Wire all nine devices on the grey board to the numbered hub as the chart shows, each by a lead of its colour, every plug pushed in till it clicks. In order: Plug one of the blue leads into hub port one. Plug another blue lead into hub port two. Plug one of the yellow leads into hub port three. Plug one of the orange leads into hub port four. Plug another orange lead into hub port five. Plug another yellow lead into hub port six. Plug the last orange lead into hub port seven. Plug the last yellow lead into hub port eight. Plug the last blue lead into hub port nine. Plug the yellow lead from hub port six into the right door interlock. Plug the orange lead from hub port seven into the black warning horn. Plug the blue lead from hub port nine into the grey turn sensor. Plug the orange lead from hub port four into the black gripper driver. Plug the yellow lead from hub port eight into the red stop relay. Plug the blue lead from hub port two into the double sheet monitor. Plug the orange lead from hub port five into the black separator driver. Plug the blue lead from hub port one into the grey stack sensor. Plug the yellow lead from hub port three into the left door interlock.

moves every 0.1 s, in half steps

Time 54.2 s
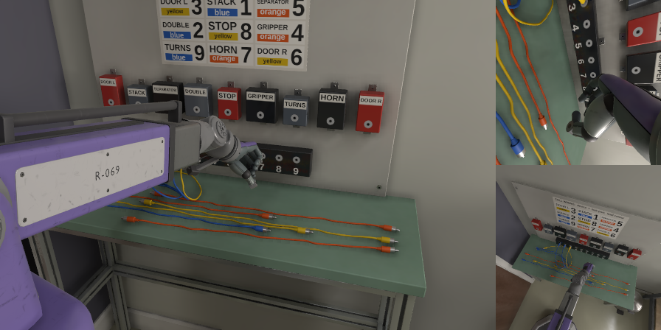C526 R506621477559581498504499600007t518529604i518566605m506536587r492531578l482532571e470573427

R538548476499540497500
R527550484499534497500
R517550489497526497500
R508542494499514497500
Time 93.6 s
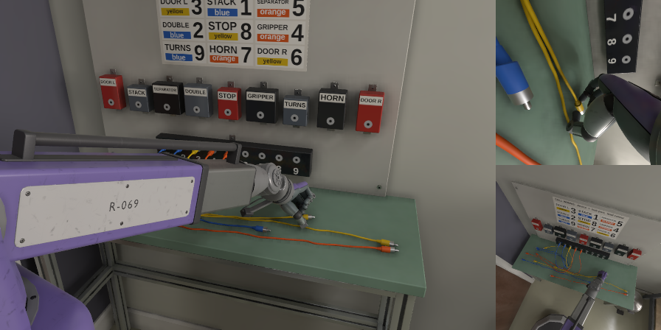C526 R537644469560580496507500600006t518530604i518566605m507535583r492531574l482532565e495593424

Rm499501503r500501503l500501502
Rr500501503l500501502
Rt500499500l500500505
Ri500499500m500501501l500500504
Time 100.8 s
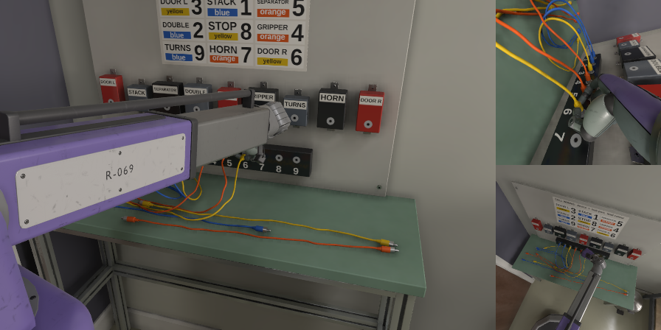C526 R497621514517581556407495536000t519536604i519559603m507532569r492529564l483531556e503575457

Rt501512493i502490494
Rt501513493i502488494
Rt501515492i502487493
Rt501516490i501486491
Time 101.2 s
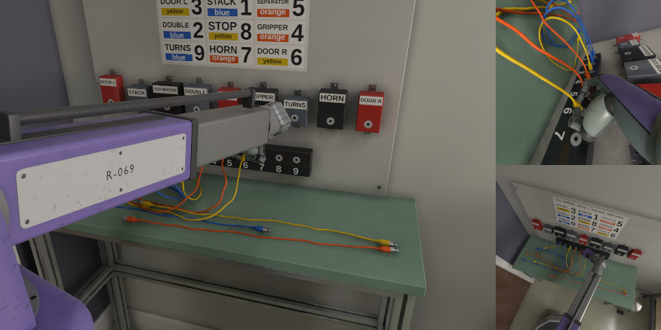C526 R497621514517581556407495536000t519537604i521559604m507532569r492529564l483531556e503575457

hold
hold
Rt501517489
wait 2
R502496505t502520486i504484489
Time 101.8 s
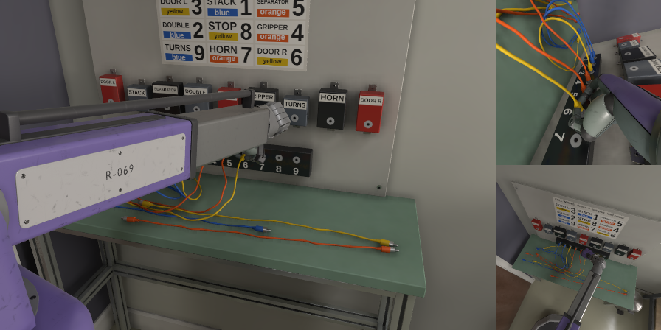C526 R497621514517581556407495536000t519536604i519559603m507532569r492529564l483531556e503575457

R503498510i504483488
R506498513t502521485
R507498515
R507498515
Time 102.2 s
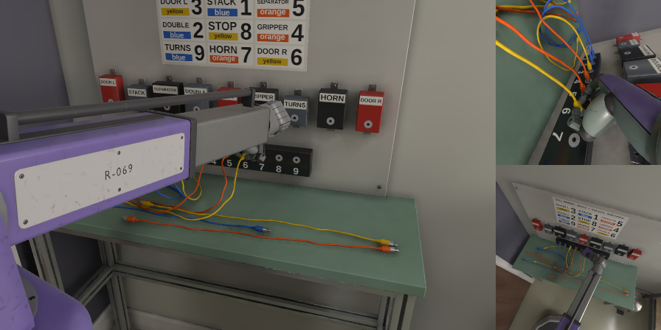C526 R497620516517581556407495536000t520536604i519558603m507532569r492529564l483531556e504575459

R509500516
R507500511
hold
hold
R502500501500500500500
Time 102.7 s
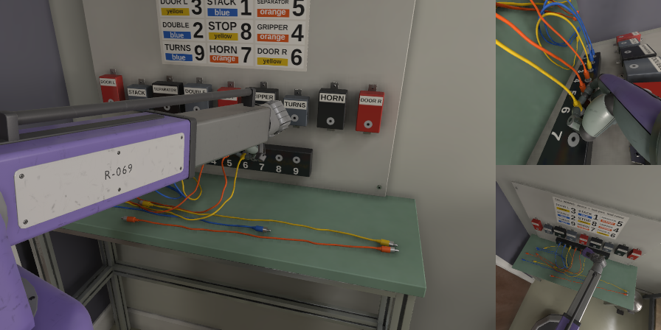C526 R497620516517581556407495535000t521536604i519558602m507532569r492529564l483531556e504575460

hold
R502500501
hold
R501498498
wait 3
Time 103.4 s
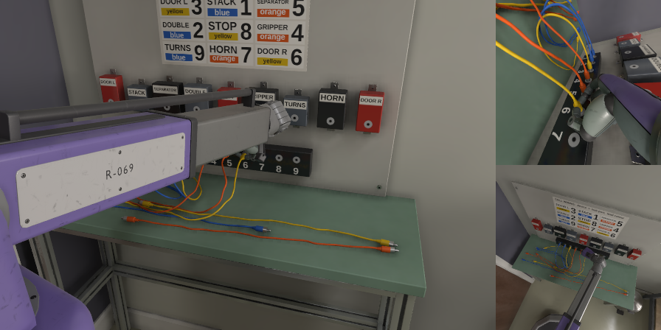C526 R497621516517581556407495535000t520537605i519558603m507532569r492529564l483531556e504575459

hold
R501498498
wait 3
Rt500513492i502489494r500500499
Rt500502499i500498499r500500499
Rt500499500i500501500r499500500l499500500
Rr499500500l499500500
Rt500499500i500501500r500500499l501500500
Rt500499500r501500500l501500500
Rt500496501i499503501
Rt499493500i499506501m500500503r500501506l500499505
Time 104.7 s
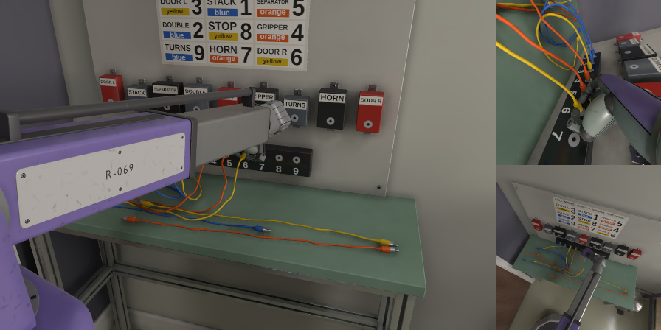C526 R497621516517581556407495535000t520533605i518562604m507532569r493529565l483531556e504575459

Rt498494500i499507501m500502511r499501507l500500509
Rt498498499i499503501m500501508r499500504l500500507
R501494492m499502509r499500503l500500506
R501486479t499501499m499502506r500501503l500502507
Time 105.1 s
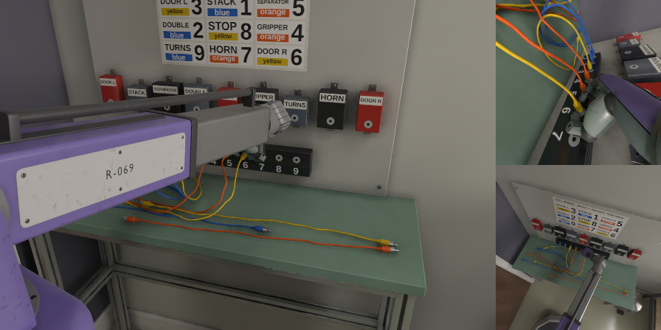C526 R497620515517581556407495535006t518529605i518567605m507534580r492530572l482530564e504574459

R507478458500504500500i500499500m499503505r500501503
R516476431500510500500m500501503r500501503
R532478418500518500500m500501503r499501503
R549486422500528500500l500500502
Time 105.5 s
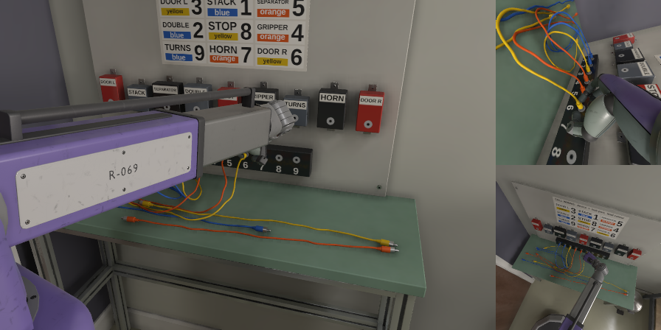C526 R502616502522581555410495544007t517529604i518566605m506535585r491531577l482532569e504571446

R562496429498536499500m500501503
R567502426498540499500l500500501
R570504423499540497500
R571504421499540497500
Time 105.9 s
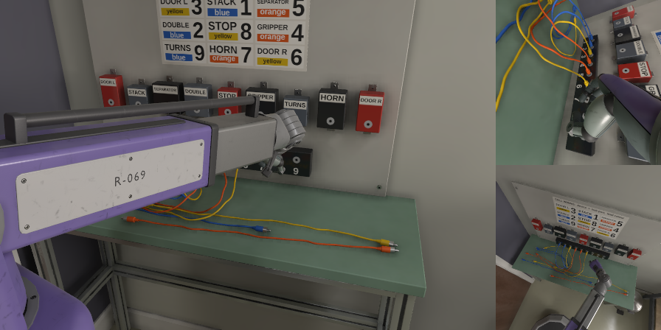C526 R516617487537581546426496567007t517529604i518566605m506536587r491532578l481532570e506570429

R573504422499540497500
R575504421499542497500
R578504424498540499500
R581502429498540499500
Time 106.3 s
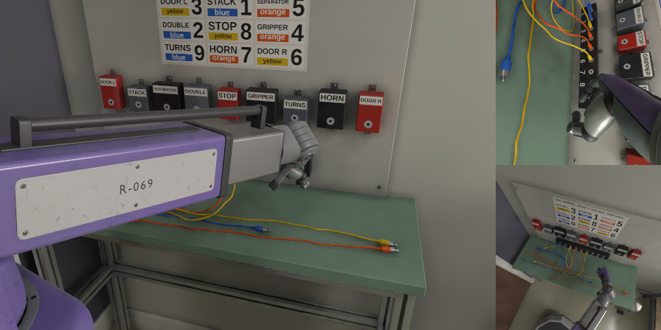C526 R532618470548581533448496585007t517529604i518566605m506536587r491532578l481532570e508571415

R584502430497542497500
R586500433497542497500
R586500437499540497500
R588500438499540497500
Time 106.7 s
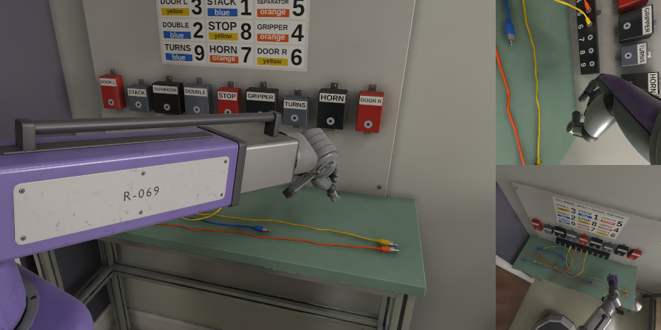C526 R550618456556581517474498597007t517529604i518566605m506536587r491532578l481532570e514571406

R587504440499540497500
R589510441497542497500
R589518442497542497500
R583532447499540497500
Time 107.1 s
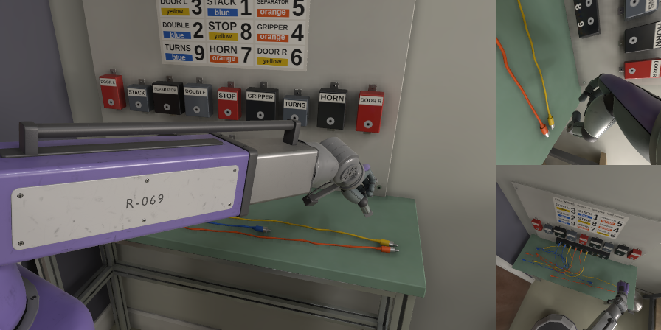C526 R568621444559581499503499600007t517529604i518566605m506536587r491532578l481532570e521573401

R572546453499538497500
R551558465498530499500
R531556477498520499500
R517550489499510497500
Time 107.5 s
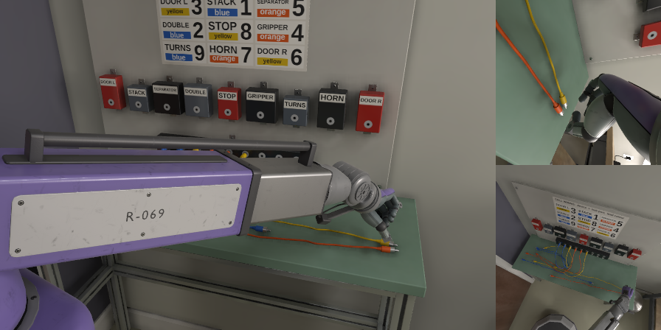C526 R578633437558581488521499598007t517529604i518566605m506536587r491532578l481532570e527582400

R506534496
hold
hold
R500498500
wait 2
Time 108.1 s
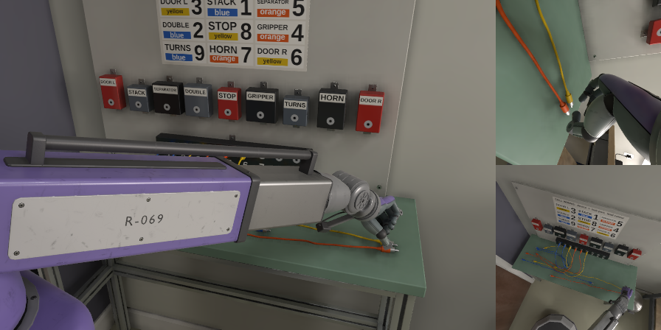C526 R578636437559580487522499598007t517529604i518566605m506536587r491532578l481532570e527586400

hold
R498510493
R498520489
R498522489497500501500
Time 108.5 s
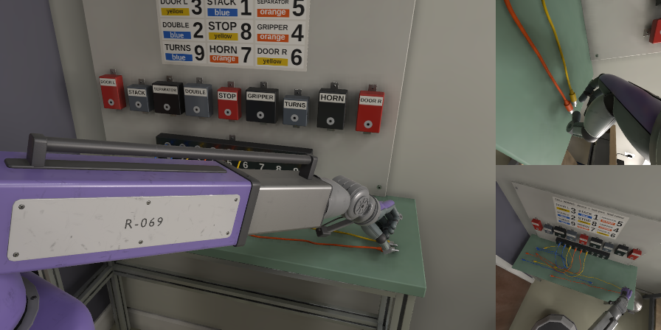C526 R578639435559580487522500598007t517529604i518566605m506536587r491532578l481532570e527588399

R498518493
R498514493500500500500
R497512490
R498512489
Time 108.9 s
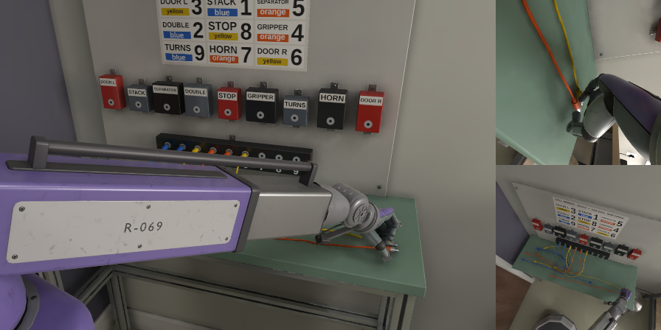C526 R578642434559580487522500598007t517529604i518566605m506536587r491532578l481532570e527591398

R498512489
R497512490
R498512493
R499508496
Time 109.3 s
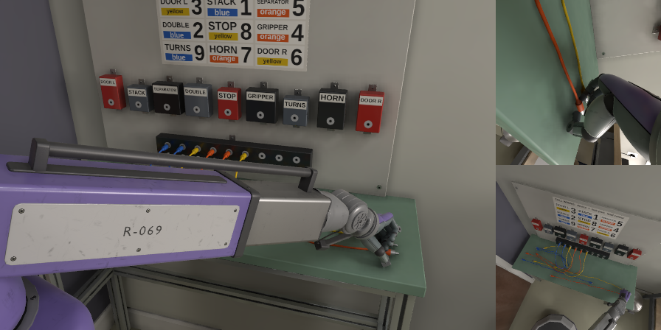C526 R577644433559580487522500598007t517529604i518566605m506536587r491532578l481532570e526593397

hold
hold
Rt500502500
Rt500505500i500496500
hold
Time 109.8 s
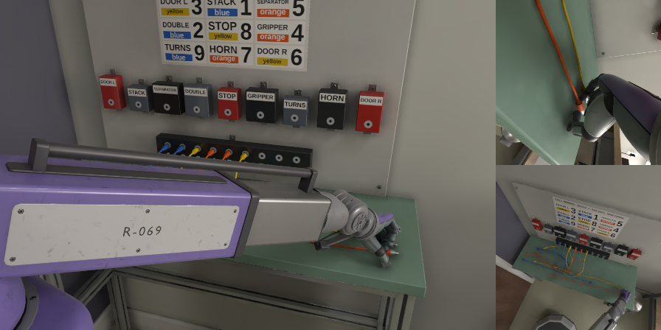C526 R577644433559580487522499598005t517531604i518567605m506536587r491532578l481532570e526593397

hold
Ri501495500
Rt500501500
Rt500501500
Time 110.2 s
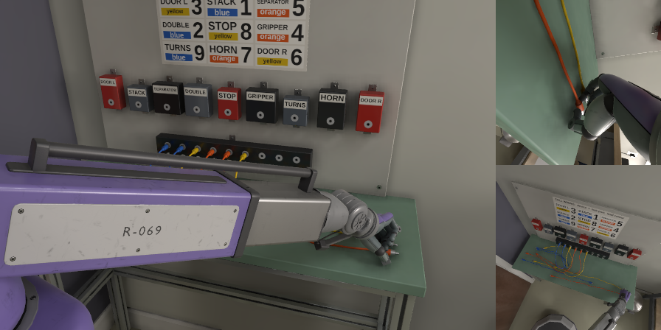C526 R577644433559580487522499598001t517534604i518566605m506536587r491532578l481532570e526593397

Rt500502500i501495499
Rt500502500i501495499
Rt500502500
Ri501495499
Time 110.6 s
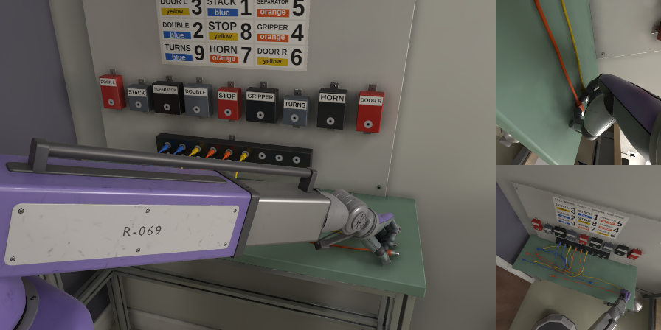C526 R577644433559580487522499598000t517536604i518564605m506536587r491532578l481532570e526593397

hold
Ri500498500
Rt501501498i501496498m500500499r500499499l501500499
Rt501505496i501492496m500498496r500499496l502500497
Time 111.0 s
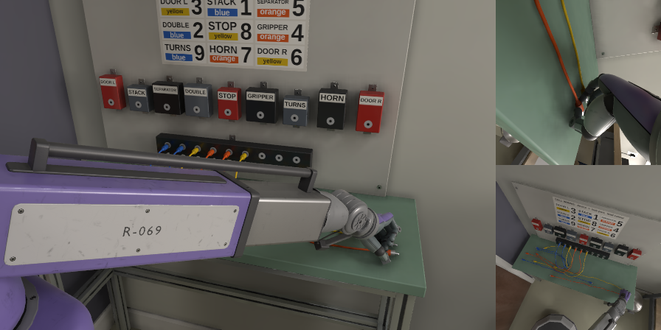C526 R577644433559580487522499598000t517537604i518564605m506536587r491532578l481532570e526593397

Rt501508495i502489495l502499496
Rt501507496m500498496r500499496l502500496
Rt501508496m500498496r500499496l502499496
Rm500498496r500499496l501500496
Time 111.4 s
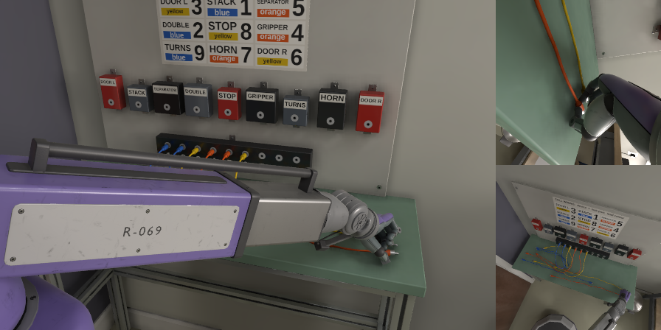C526 R577644433559580487522500598000t518538603i519561603m506534582r491530574l483531565e526593397

Rt501509495m500499496r500499496l501499496
Rm500499496r500499496l501500496
Rm500499496r500499496l501500496
R500492500m500499496r500499496
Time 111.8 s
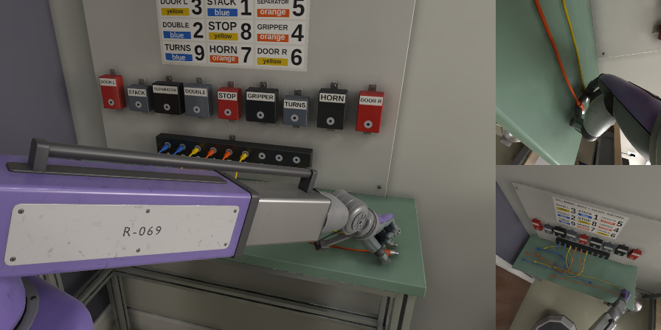C526 R577644433559580487522500598000t517538603i519561603m507532576r491529569l483531559e526593397

R497470501m500499496r500500496l500500498
R495440507500492500500t501507496i501493497m500500496r500500496l500500498
R488416515500480500500t501504497i501496499r500500496
R483402524499470502500t501503498i501497499m500500497r500500496
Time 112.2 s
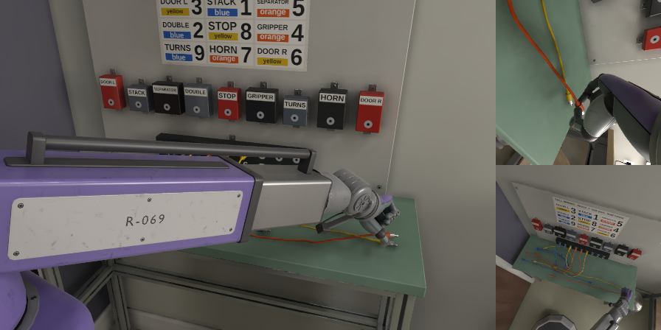C526 R576631435559580492513500599000t518537604i519561604m507532572r492529565l483531556e526584397

R478398531501466503500t501505497i501496498m500501498
R475396536501464503500i501494497
R469396538502462501500t501507496
R461404543502462501500t501508495i501493496
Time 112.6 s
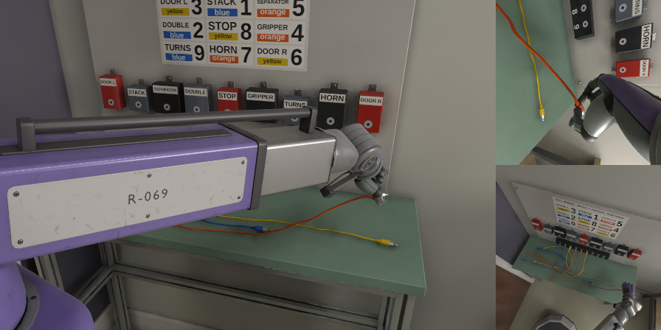C526 R570611443559581507487500599000t518537603i519561604m507533570r492529564l483531556e527566397

R448416549503464503500t501509495i501492496
R436428556503464503500t501510495
R424442558501464503500i502491496
R417458560501464503500
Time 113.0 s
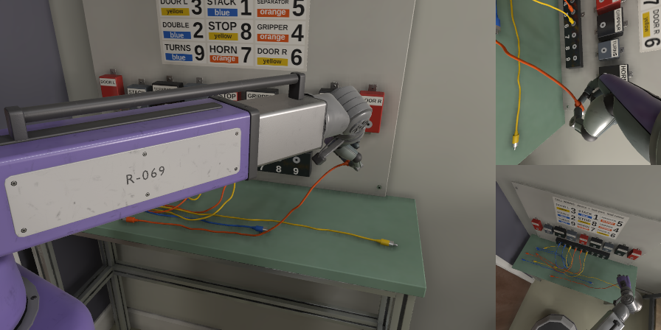C526 R556597455554581522463499593000t517537604i519561604m507533570r492529564l483531556e524554402

R413474560501464503500
R409484559501464503500
R404494559501464503500
R404500559503464503500
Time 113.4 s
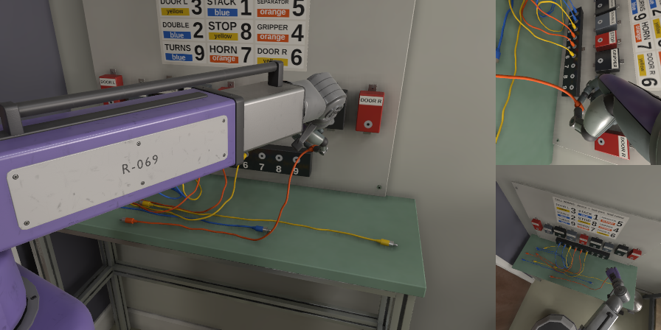C526 R537595468546582535441499581000t517537604i520560604m507533570r492529564l483531556e517551411

R407508558502464505500t502511493
R409514559501464504500
R412522562501464503500
R418536562501462503500
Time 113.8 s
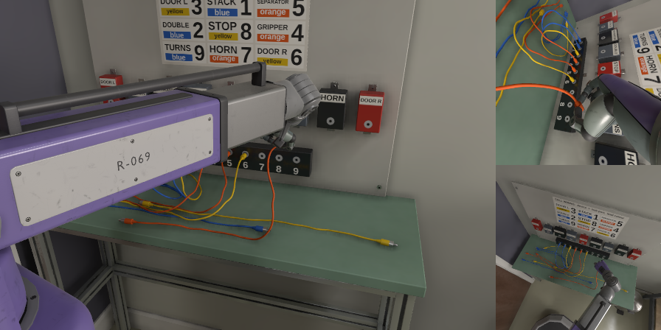C526 R518598481535582546423497564000t518538604i520561604m507533570r492529564l483531556e510553422

R432556561501462503500
R445570563501464503500
R463574568501464503500
R477570570501468504500
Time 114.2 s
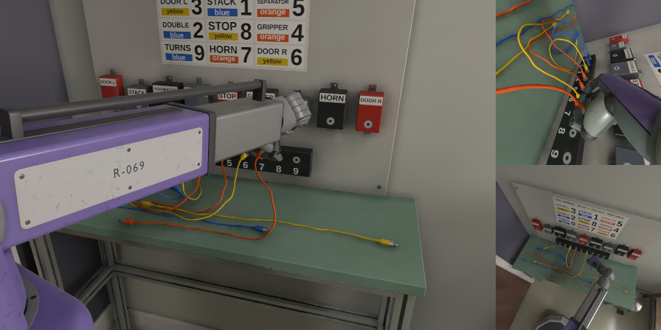C526 R508612495521582553409496542000t518538604i520561604m507533570r492529564l483531556e509565437

R489556566501478503500
R495540556501486503500
R498526542
R501514526500498500500t502509495i500493496m500500499
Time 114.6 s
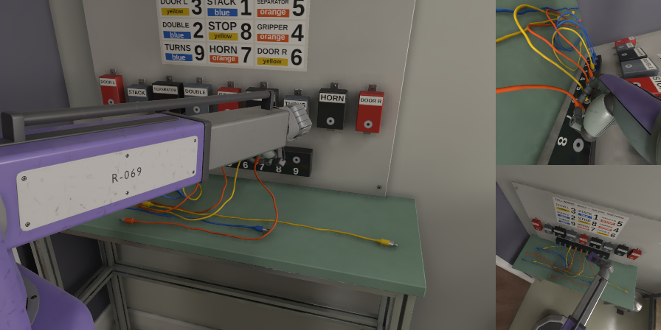C526 R507620507515582555406494534000t518538604i520561604m507533570r492529564l483531556e513574451

Rt502506497i500496498
Rt502505498i500497499
Rt501505497i500497499
Rl501500501
